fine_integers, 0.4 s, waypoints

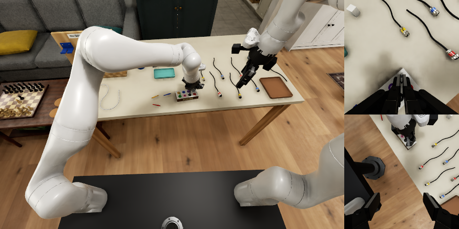R 451 -300 277, 10 13 -99, 87 -49 2, 85. L 610 -148 64, 36 -22 -91, -52 -86 0, 4. Camera 14 -2 693, 54 -2 -84, -3 -100 0
45110,-29977,27696,-26528,-15467,-2307,8529,61001,-14809,6411,28493,-7936,6364,364

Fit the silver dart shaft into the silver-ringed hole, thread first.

45111,-29991,27696,-26529,-15467,-2308,8533,60977,-14863,5672,28481,-7943,6349,0
